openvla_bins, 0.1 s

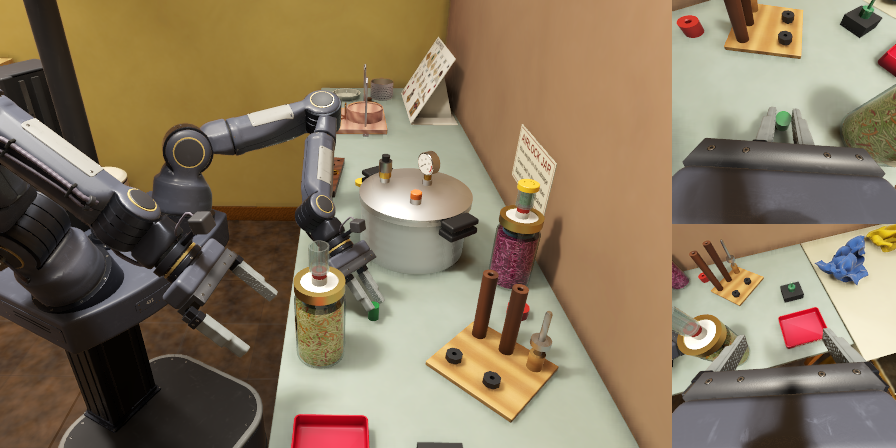R -118 136 730, 75 64 19, -22 50 -84, 110. L 77 161 1047, 55 83 -12, -70 37 -61, 22. Base. Camera 723, 0 -86 -52

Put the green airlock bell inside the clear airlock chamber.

128 128 128 128 128 128 255 128 118 122 128 128 128 37 128 128 128
